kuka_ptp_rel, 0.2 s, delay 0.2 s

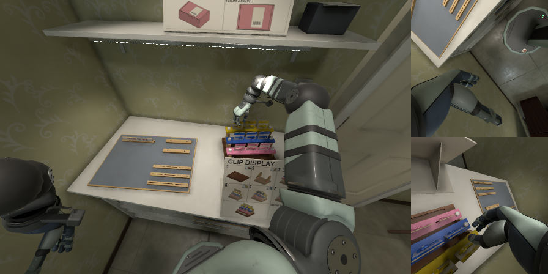R joints 124 37 0 53 -9 -76 -108, 536 -443 244, -1 -21 -98, 6 98 -21, 14, tips 12 25 105, 20 52 105, 5 52 105, -8 34 55. L joints 162 24 40 133 70 -50 -32, 267 249 336, -71 44 -55, -62 0 79, 81, tips 13 10 103, 18 -89 104, 3 -90 105, -11 -90 102. Torso joints 826. Base. Head -26 47. Camera 127 -38 718, 61 -29 -73, -43 -90 0

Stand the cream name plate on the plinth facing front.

R: PTP_REL {A1 -0.33, A2 -0.03, A3 0.22, A4 -0.44, A5 0.03, A6 -0.30, A7 0.05}
R: GRIP(14.8)
L: PTP_REL {A1 -0.09, A2 -0.10, A3 0.02, A4 -0.12, A5 -0.01, A6 -0.02, A7 0.00}
SET_base({forward 13.3, left 19.2, turn_left 5.04})
